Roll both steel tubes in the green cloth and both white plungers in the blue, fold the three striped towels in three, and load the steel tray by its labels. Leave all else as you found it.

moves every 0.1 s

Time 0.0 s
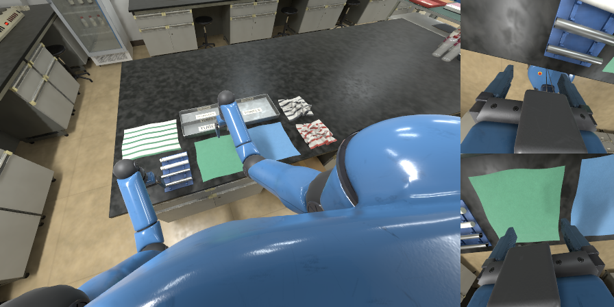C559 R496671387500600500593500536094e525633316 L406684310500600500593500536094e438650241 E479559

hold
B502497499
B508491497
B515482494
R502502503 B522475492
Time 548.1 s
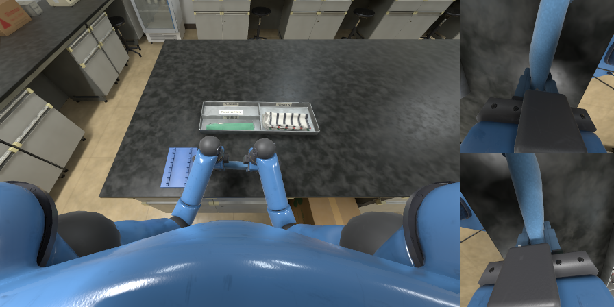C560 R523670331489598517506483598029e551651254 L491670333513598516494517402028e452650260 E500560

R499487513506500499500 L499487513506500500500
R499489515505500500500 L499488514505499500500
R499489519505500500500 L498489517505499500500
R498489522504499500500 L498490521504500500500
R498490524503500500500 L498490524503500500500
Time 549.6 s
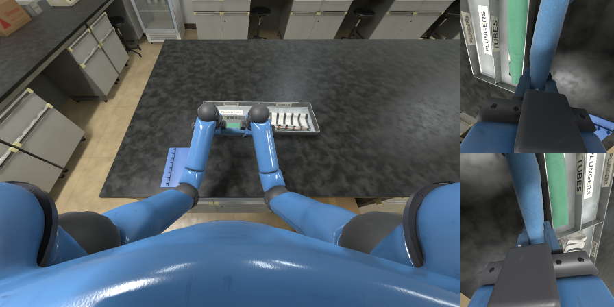C560 R520658375489593536504465593029e544642285 L488658376513593534497535406028e459641287 E500560

R498497531 L498497530
R498497528502499500500 L498498528502499500500
R499498527 L498499526503499500500
R499499526502500500500 L499499525
R499499526503500500500 L499499525502500500500
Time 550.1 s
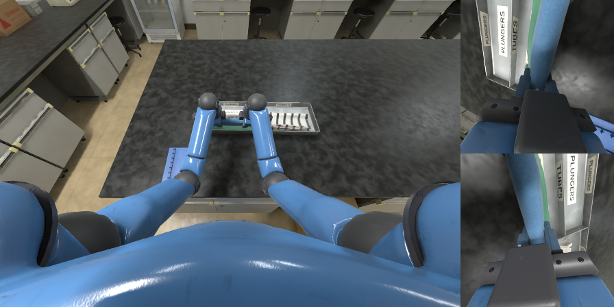C560 R519657391489592539503461592029e542636296 L487657392513592538498538408028e460635297 E500560

R499500526 L499500525502500500500
R499501525502500500500 L499501525502500500500
R499501524502500500500 L499501524502500500500
R499501522502500500500 L499501522502500500500
R499500519 L499501519
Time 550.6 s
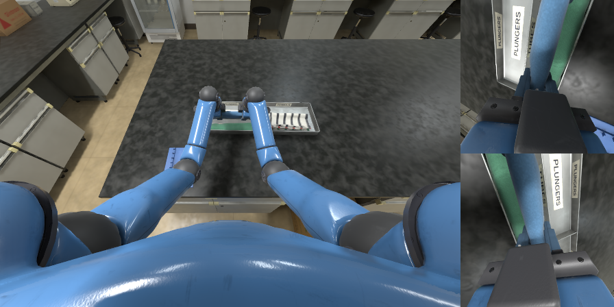C560 R519658404489590541502459591029e541629304 L486658405513591540498541409028e461628306 E500560

R499500516501500500500 L499501516502500500500
R500501513501500500500 L500501513
R500501510 L500501509
L500500505
L500499501
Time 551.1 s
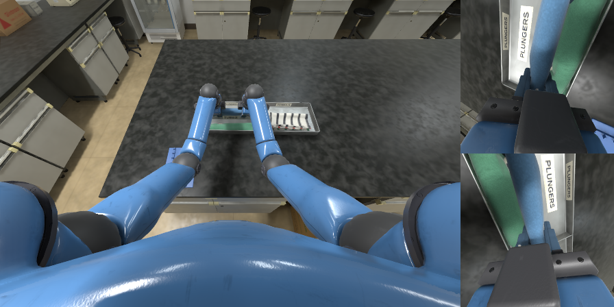C560 R519659410489590542502458591029e541625309 L486659410513590542498542409028e461624310 E500560

hold
hold
R500499500
hold
hold
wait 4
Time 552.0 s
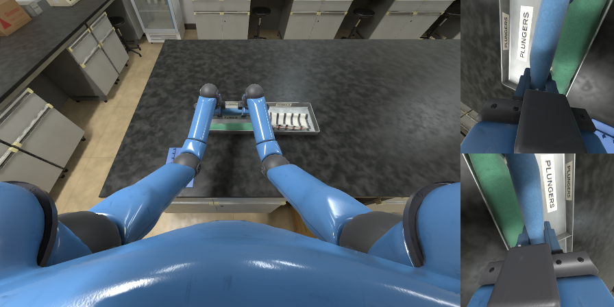C560 R519659410489590542502458591029e541625309 L486659410513590542498542409028e461624310 E500560

hold
Re500502501 L500499500e500503501
R500498500 Le500505501
Re500506502 Le500507502
Re499508502 L500498500e500508502
Re499510503 Le500510502
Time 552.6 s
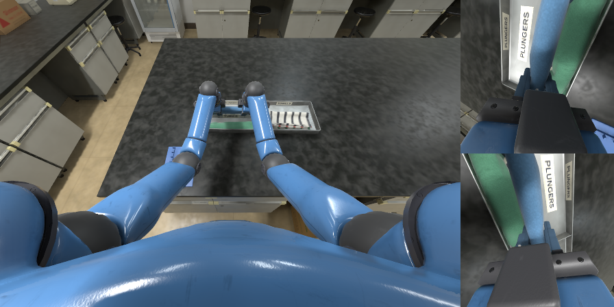C560 R519655410489590542502458591029e541624309 L486655410513590542498542409028e461623311 E500560

Re499511503 Le500511503
Re499512504 Le501512504
Re499512505 Le501513504
Re499513505 Le501514505
Re499514506 Le501514505
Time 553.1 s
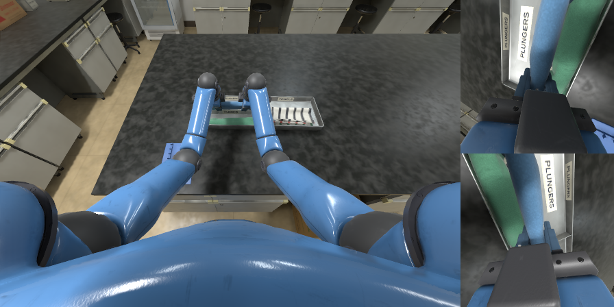C560 R519646410489590542502458591029e540622312 L486646410513590542498542409028e462621313 E500560

Re499514506 Le501514506
Re499513506 Le501514506
Re499513506 Le501513506
Re499512506 Le501513506
Re499512507 Le501513506
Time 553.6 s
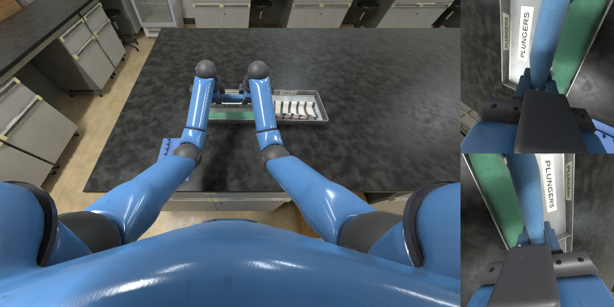C560 R519635410489590542502458591029e540618315 L486635410513590542498542409028e462617316 E500560

Re499512507 Le501513506
Re499512507 Le501512506
Re499511507 Le501512506
Re499511507 Le501511506
Re499510506 Le501510506
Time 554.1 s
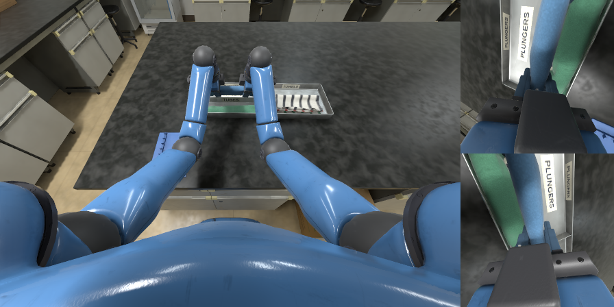C560 R519623410489590542502458591029e539613319 L486623410513590542498542409028e463612319 E500560

Re499508505 L500500499e501509505
R500500499e499507504 Le501507504
Re499506504 Le500506503
Re499504503 Le500505503
hold
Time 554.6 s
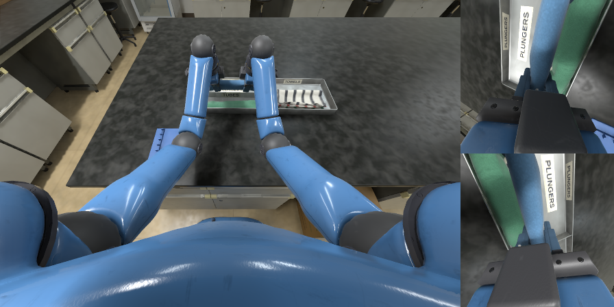C560 R519616410489590542502458591029e538610321 L486616410513590542498542409028e464609322 E500560

Re500502501 Le500502501
hold
hold
hold
hold
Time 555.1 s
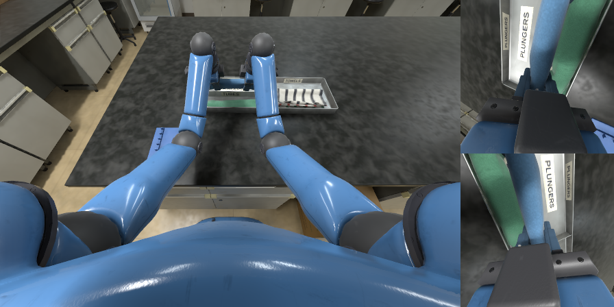C560 R519615410489590542502458591029e538609321 L486615410513590542498542409028e464608322 E500560

hold
hold
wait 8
R500501504 L500501503
R500503508 L500503507
R500504510 L500505510
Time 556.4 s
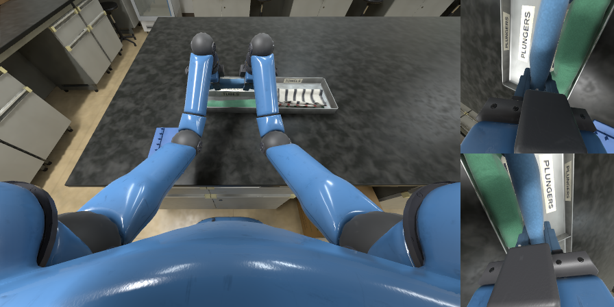C560 R519616412489590542502458591029e538608322 L486616413513590542498542409028e464607323 E500560

R500505511 L500505511
R499505512 L500505512
R499506513 L500506513
R500507513 L500507513
R500506513 L500507512
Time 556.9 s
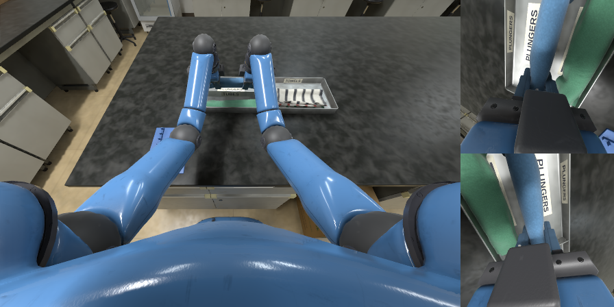C560 R519620419489590542502458591029e539604324 L486620420513590541498542409028e463603325 E500560

R500506512 L500506511
R500506510 L500506510
R500506510 L500507510
R500507510 L500507510
R500508510 L500508510
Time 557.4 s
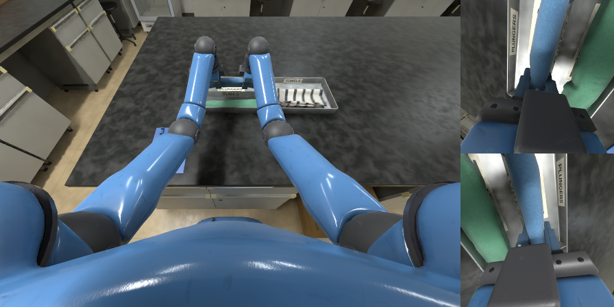C560 R519624425489590542502458591029e539600327 L486624426513590541498542409028e463599327 E500560

R500507510 L501508510
R500507509 L500507509
R500507508 L500507507
R500506506 L500507506
R500505505 L500506506
